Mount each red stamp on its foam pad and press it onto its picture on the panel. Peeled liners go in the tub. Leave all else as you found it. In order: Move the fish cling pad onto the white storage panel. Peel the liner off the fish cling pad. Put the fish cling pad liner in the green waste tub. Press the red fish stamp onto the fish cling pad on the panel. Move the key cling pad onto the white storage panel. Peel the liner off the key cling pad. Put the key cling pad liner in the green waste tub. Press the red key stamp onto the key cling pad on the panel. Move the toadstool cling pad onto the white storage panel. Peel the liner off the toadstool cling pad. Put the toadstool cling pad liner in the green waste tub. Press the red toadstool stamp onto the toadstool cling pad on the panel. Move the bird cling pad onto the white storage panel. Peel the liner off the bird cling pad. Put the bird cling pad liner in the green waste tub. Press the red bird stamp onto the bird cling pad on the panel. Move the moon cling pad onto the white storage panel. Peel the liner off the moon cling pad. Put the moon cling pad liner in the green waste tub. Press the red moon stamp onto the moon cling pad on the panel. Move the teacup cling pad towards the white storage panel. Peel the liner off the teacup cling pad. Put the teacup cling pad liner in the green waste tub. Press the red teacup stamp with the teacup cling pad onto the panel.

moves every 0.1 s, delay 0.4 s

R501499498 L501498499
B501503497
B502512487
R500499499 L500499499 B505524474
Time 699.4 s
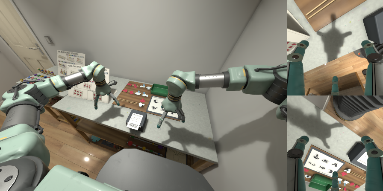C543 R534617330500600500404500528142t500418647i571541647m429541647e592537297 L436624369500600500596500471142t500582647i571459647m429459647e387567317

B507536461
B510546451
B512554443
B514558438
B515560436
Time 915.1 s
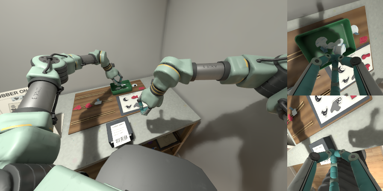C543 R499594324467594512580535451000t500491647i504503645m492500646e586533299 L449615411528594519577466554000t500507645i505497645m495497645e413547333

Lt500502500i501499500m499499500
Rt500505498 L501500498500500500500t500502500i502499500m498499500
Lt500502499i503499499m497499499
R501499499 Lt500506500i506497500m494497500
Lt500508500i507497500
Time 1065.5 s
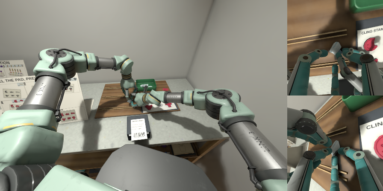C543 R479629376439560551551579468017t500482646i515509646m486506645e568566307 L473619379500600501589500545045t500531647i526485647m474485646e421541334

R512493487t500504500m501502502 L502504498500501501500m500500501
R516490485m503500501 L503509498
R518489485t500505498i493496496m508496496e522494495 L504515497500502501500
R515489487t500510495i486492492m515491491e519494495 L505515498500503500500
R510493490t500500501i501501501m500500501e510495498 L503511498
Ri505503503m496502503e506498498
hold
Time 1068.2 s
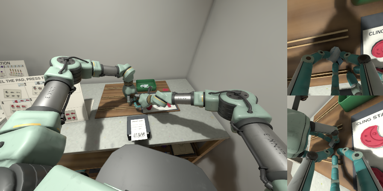C543 R486626370439561551551579468011t500486647i512507646m488507647e578565305 L475632379499600500591500542030t500522645i520489645m479489646e423549336

Lt500494498i488506495m512506495
Lt500493497i487507494m513507494
Lt500492497i486507494m514507494
Lt500491496i485508493m515507493
Lt500490495i484509492m515508492
Lt500489495i483509491m516508492
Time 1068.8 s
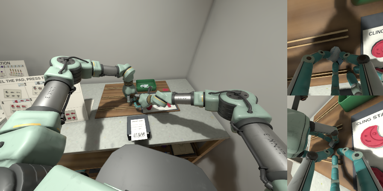C543 R486626370439560551551579468011t500486647i512507646m488507647e578565305 L475632379499600500591500542029t500521645i520489646m480489646e423549336

hold
hold
hold
hold
hold
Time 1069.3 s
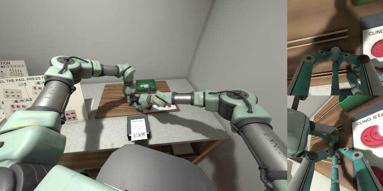C543 R486626370439560551551579468011t500486647i512507646m488507647e578565305 L475632379499600500591500542027t500520645i520489646m481490645e423548337

hold
hold
hold
hold
hold
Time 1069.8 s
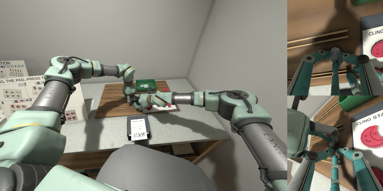C543 R486626370439560551551579468011t500486647i512507646m488507647e578565305 L475632379500600501591500542025t500519644i520490646m482491645e423549336

hold
hold
hold
hold
hold
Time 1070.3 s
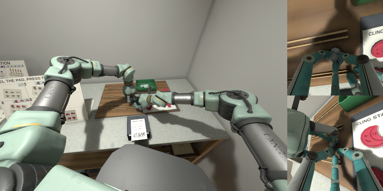C543 R486626370439560551551579468011t500486647i512507646m488507647e578565305 L475632379500600501591500542024t500518644i520490646m483491645e423549336

hold
hold
hold
hold
hold
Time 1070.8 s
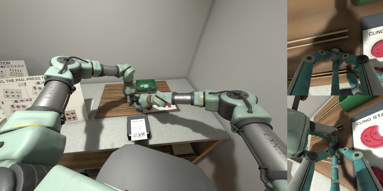C543 R486626370439560551551579468011t500486647i512507646m488507647e578565305 L475632379499600501591500542023t500518644i520490646m483492645e423549336

hold
hold
hold
hold
hold
hold
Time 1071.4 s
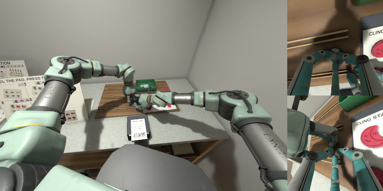C543 R486626370439561551551579468011t500486647i512507646m488507647e578565305 L475632379499600500591500542023t500518644i520491646m483492645e423549336

hold
hold
hold
hold
hold
hold
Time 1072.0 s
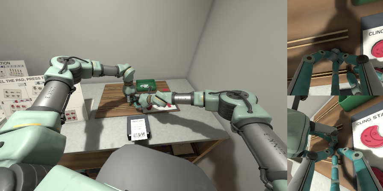C543 R486626370439561551551579468011t500486647i512507646m488507647e578565305 L475632379499600500591500542023t500518644i520491646m484492644e423549336

hold
hold
hold
hold
hold
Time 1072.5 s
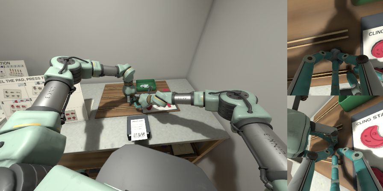C543 R486626370439561551551579468011t500486647i512507646m488507647e578565305 L475632379500600500591500542017t500516643i517492644m488494642e423549336

hold
hold
hold
hold
Lt500495498i488507494m506503497
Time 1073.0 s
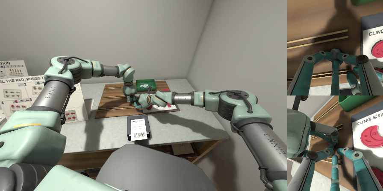C543 R486626370439561551551579468011t500486647i512507646m488507647e578565305 L475632379500600500591500542017t500516643i517491645m488494642e423549336

hold
hold
hold
hold
hold
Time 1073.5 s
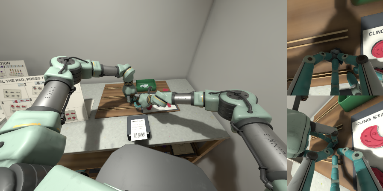C543 R486626370439561551551579468011t500486647i512507646m488507647e578565305 L475632379500600500591500542010t500516643i515490644m496498638e423549336

hold
hold
hold
hold
hold
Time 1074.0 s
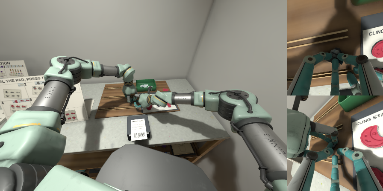C543 R486626370439561551551579468011t500486647i512507646m488507647e578565305 L475632379500600500591500542010t500516643i514490644m496498638e423549336

hold
hold
hold
hold
hold
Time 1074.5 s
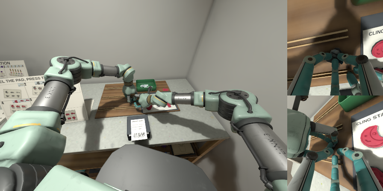C543 R486626370439561551551579468011t500486647i512507646m488507647e578565305 L475632379500600500591500542010t500516643i514490644m496498638e423549336

hold
hold
hold
hold
hold
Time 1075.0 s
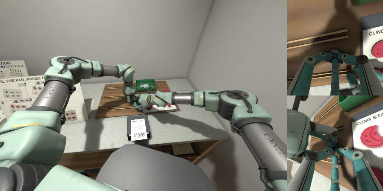C543 R486626370439561551551579468011t500486647i512507646m488507647e578565305 L475632379500600500591500542010t500516643i514489644m496498638e423549336

hold
hold
hold
hold
hold
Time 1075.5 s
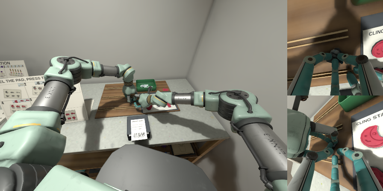C543 R486626370439561551551579468011t500486647i512507646m488507647e578565305 L475632379500600500591500542010t500516643i514489644m496498638e423549336

hold
hold
hold
hold
hold
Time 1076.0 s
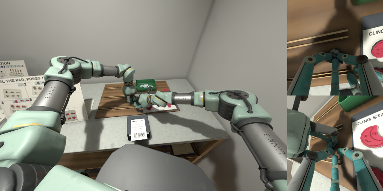C543 R486626370439561551551579468011t500486647i512507646m488507647e578565305 L475632379500600500591500542010t500516643i514489644m496498638e423549336

hold
hold
hold
hold
hold
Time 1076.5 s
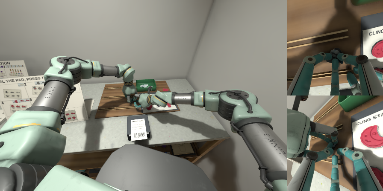C543 R486626370439561551551579468011t500486647i512507646m488507647e578565305 L475632379500600500591500542010t500516643i514489644m496498638e423549336

hold
hold
hold
hold
hold
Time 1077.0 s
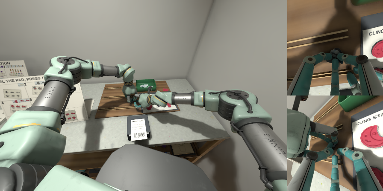C543 R486626370439561551551579468011t500486647i512507646m488507647e578565305 L475632379500600500591500542010t500516643i514489644m496498638e423549336

hold
hold
hold
L500498499
hold
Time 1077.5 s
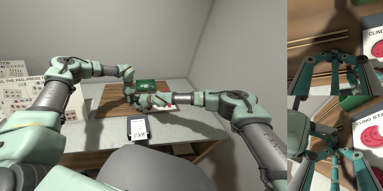C543 R486626370439561551551579468011t500486647i512507646m488507647e578565305 L475632379500600500591500542010t500516643i514489644m496498638e423549336

L500496499
L501495498
L501493498
R501498498 L501492498
L500492499
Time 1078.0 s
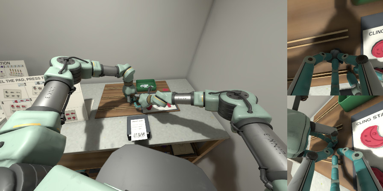C543 R486626370439561551551579468011t500486647i512507646m488507647e578565305 L475632379500600500591500542009t500516643i513489644m496498638e423549336

L500492499
hold
hold
hold
hold
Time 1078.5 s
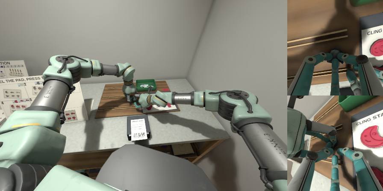C543 R486626370439560551551579468011t500486647i512507646m488507647e578565305 L475630379499600500591500542009t500516643i513490644m496498638e423547336

R507494492499500499500t500506500i496498500m504498500 L501492498
R514489486498498497500 L501485499
R519482478496495493500t500506500m505498500e507452498 L502477500500501500500e502495500
R521477473493491488500t500506500i496497500m505497500e499431498 L504472502500502500500e507485499
R519474469491489484500i496498500m505497500e490425497 L506473506500504500500
R514473467489487481500i496497500e487436495 L508477512500506500500
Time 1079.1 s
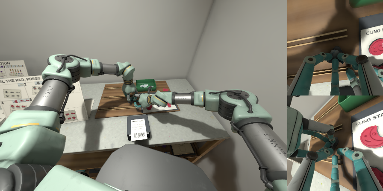C543 R486626369439561551552579467010t500487647i512507646m488506647e578565305 L474629379499600500591500542009t500516643i513490644m496498638e423547336

R508473464488486480500t500505498i496498498m505497498e485451495 L511482516500508500500
R504472459486484479500t500505497i495497497m506496496e484462495 L513486520500510500500
R501469453484483477500m505496497 L518487526500513500500
R500464446485483478500t500505497m506496496 L520489530500515501500
R500461441489487483500t500506497i494496497m507495496 L521490532501515500500
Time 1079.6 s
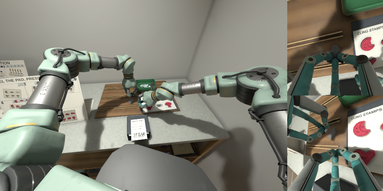C543 R494618360445574538567567467000t500493648i508505648m493505648e579541304 L476619381500600500592500539009t500516643i513490644m496498638e425541336

R501460438493492490500 L519491529501513500500
R502460437 L516492523501510500500
R503462440t500505497m506496496 L513494516
R503466447 L507496508
R502472455 L503497503501501500500
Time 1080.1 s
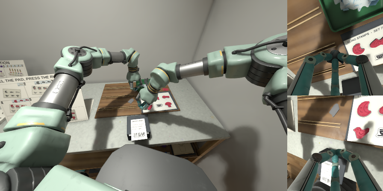C543 R496605340465593512589537474000t500494647i507504647m494504648e572523300 L483614392499600500598501522009t500516643i513490644m496498638e439541338

R501478465i495497497
R500484474m506497497
R501490485
hold
R501498497t500505498
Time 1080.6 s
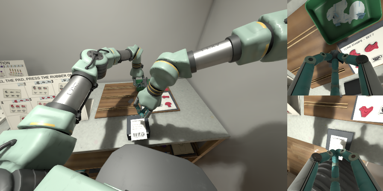C543 R496591317468594509591533476000t500494647i507504647m494504647e575507290 L487612400499600500599501513009t500516643i513490644m496498638e450544339

hold
hold
Rt500504497
hold
hold
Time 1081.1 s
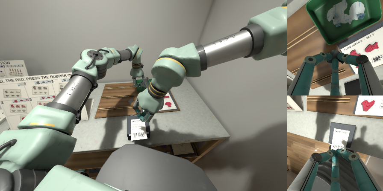C543 R497587311468594508591533476000t500494647i507504647m494505647e577503287 L487612400500600501599500512009t500516643i513490644m496498638e450544339

L499499497
Rm505497497
hold
L500498498
Ri495498497
hold
Rm505498497
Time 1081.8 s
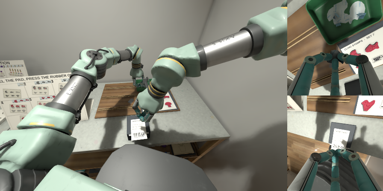C543 R497587311468594508591533476000t500493647i507504647m494504647e577503287 L487612400500600501599500512009t500516643i513490644m496498638e450544339

L499499498 B500500499
L497499497 B500500498
L495499497 B500500496
L493498497500499500500 B500500495
Rt500504498 L492498498500498500500 B500500494
L490498498 B500500493
L488498497500498500500 B500500491
L486498496500498500500 B500500489
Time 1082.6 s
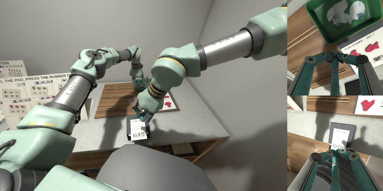C543 R497587311468594508591533476000t500493647i507504647m494505647e577503287 L486612400500600501599500512009t500516643i513490644m496498638e449543339

L484498496500497500500 B499500488
L482498496500497500500 B499501487
L480498496500497500500 B500501486
L479498496500496500500 B500500485
L477499496500496501500 B500500484
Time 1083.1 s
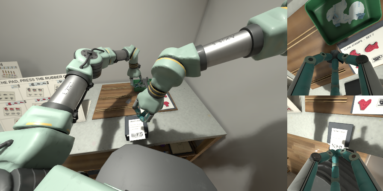C543 R497587311468594508591533476000t500493647i507504647m494505647e577503287 L482612399500600501599500515009t500516643i513490644m496498638e445543339

L477499495500496501500 B499500483
L475498494500496500500 B500501482
L472498493500495500500 B500500481
L471498493500495500500 B500500480
L470499493500495500500 B499500479
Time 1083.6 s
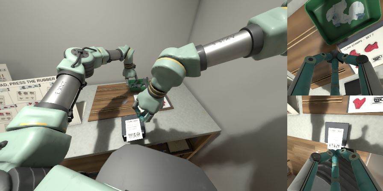C543 R497587311468594508591533476000t500493647i507504647m494505647e577503287 L474612399500600500598500520009t500516643i513490644m496498638e438542338

L470498492500495500500 B499501478
L469498491500494500500 B499501477
R500499498 L467498490500494500500 B500501476
L467499489500494500500 B500500476
L466498489500494500500 B500500475
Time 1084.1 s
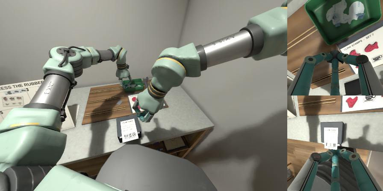C543 R497587311468594508591533476000t500493647i507504647m494505647e577503287 L462612397499600500597500526009t500516643i513490644m496498638e427540336

L466499488500494501500 B499500475
L466497487500494501500 B499501474
L464498486500494500500 B499501474
L464498485500494500500 B500501473
L464499485500493500500 B500500473
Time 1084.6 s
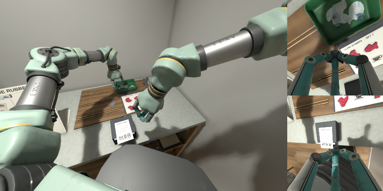C543 R497587311468594508591533476000t500493647i507504647m494505647e577503287 L449612393500600500594500534009t500516643i513490644m496498638e415540332

L465498485500493500500 B500500473
L465498484499493500500 B499500473
L464498482500493500500 B499501472
L464498481500494500500 B499501472
L464499481500494501500 B500501473
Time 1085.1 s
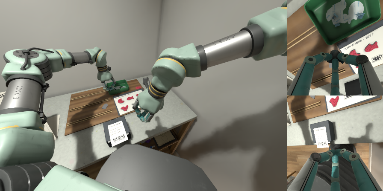C543 R497587311468594508591533476000t500493647i507504647m494505647e578503287 L434612389499600501591500542009t500516643i513490644m496498638e403539326

L466498481500494500500 B500500473
Rt500503498 L467499481499493501500 B500500473
L468498480500493500500 B499500473
L468498479500493500500 B499501474
L468498478500494500500 B499501474
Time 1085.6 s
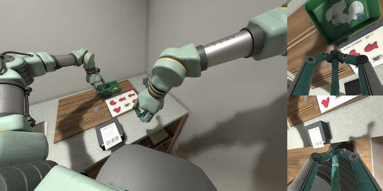C543 R497587311468594508591533476000t500493647i507504647m494505647e578503287 L419612382500600501586500551009t500516643i513490644m496498638e391540318

Rt500504498 L468498478500494500500 B500501474
L470499479500494501500 B500500475
L472498479500494501500 B500500476
L474498479500494500500 B499500476
L474498478500495500500 B499501476
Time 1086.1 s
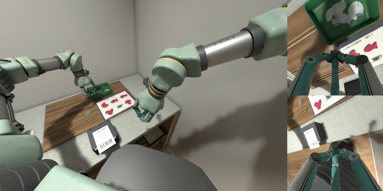C543 R497587311468594508591533476000t500493646i507504647m494504647e577503287 L405612374500600500581500559009t500516643i513490644m496498638e380542308

L474498479499495500500 B499501478
L475498479499495500500 B500501479
L477499481499495500500 B500500480
L479498481500495500500 B500500480
L481498481500495501500 B499500481
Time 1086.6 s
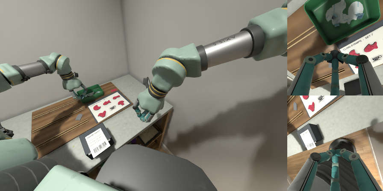C543 R497587311468594508591533476000t500493646i507504647m494504647e578503287 L393612366499600500576500565009t500516643i513490644m496498638e372546298

L482497481500496501500 B499500482
L482498482500496500500 B500500483
L483499483500496500500 B500501485
L485499485500496500500 B500501486
L487499486 B499500487
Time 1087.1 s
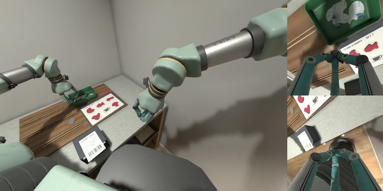C543 R497587311468594508591533476000t500493646i507504647m494504647e578503287 L383612358499600500571501571009t500516643i512490644m496498638e367551290

L488498486500497500500 B500500488
L491497487 B500500489
L491497488500497500500 B500500491
L492499490 B500500492
L493498491 B500500493
